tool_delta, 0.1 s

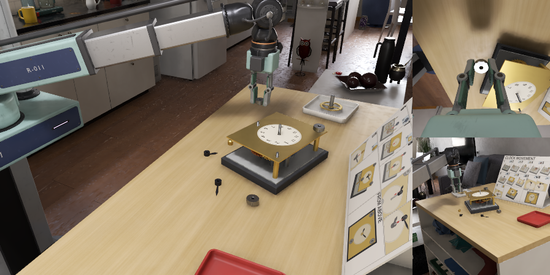R 143 380 876, 0 100 0, 86 0 -51, 25. Base. Camera 489, -1 50 87, 100 1 0

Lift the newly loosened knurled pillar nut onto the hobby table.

R516494526500500570475 B500500500
